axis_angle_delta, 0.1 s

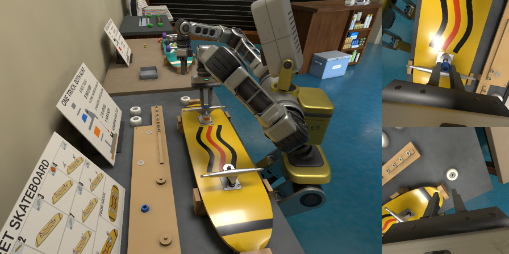R 470 -280 202, 0 0 -100, -1 -100 0, 31. L 332 -30 155, -8 25 -97, 95 31 0, 21. Base. Camera 255 874 645, 13 -82 -56, -99 -15 -1

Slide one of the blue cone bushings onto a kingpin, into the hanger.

right position: 0.0 0.0 0.0
left position: 0.0 0.1 -0.1; rotation: -0.44 0.20 -0.87 0.1; gripper: 0.0
base: 0.0 0.0 0.0
